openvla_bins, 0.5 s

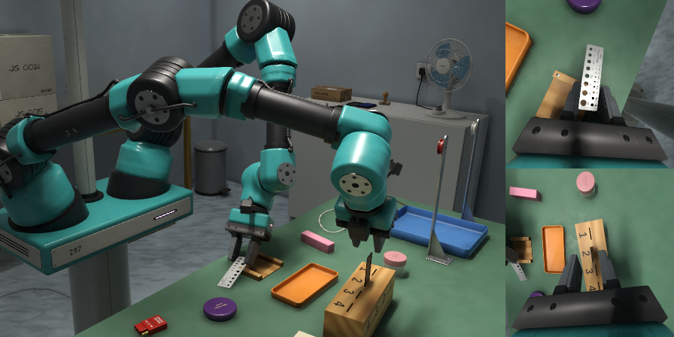R 213 128 911, 23 69 69, 86 18 -47, 30. L -25 200 1115, -26 92 -30, -92 -14 37, 29. Camera 560, 2 -95 -31

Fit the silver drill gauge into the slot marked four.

108 117 134 167 165 150 81 144 82 114 114 127 135 0
